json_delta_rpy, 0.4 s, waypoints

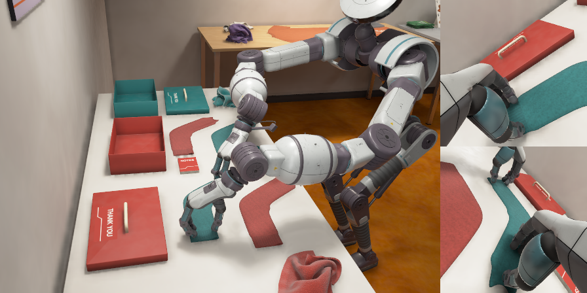R 824 264 21, 1 -1 -100, 91 42 0, 46, tips 21 25 153, 29 91 154, 6 91 154. L 997 508 28, 1 0 -100, -99 13 -1, 41, tips 22 -27 153, 30 -89 155, 6 -89 155. Base. Camera 1267 1401 789, -29 -83 -47, -95 32 2

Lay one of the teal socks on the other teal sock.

{"right": {"position": {"x": -0.4, "y": -0.8, "z": -6.0}, "rotation": {"roll": -0.1, "pitch": 0.1, "yaw": 0.0}, "thumb": {"thumb_x": 0.4, "thumb_y": 0.4, "thumb_z": -0.3}, "index": {"index_x": 1.0, "index_y": 0.0, "index_z": 1.0}, "middle": {"middle_x": -1.0, "middle_y": 1.0, "middle_z": 1.0}}, "left": {"position": {"x": 0.0, "y": 0.3, "z": -3.2}, "thumb": {"thumb_x": 0.2, "thumb_y": 0.3, "thumb_z": 0.1}, "index": {"index_x": -0.5, "index_y": 0.0, "index_z": 0.0}, "middle": {"middle_x": 0.0, "middle_y": 0.1, "middle_z": 0.0}}}
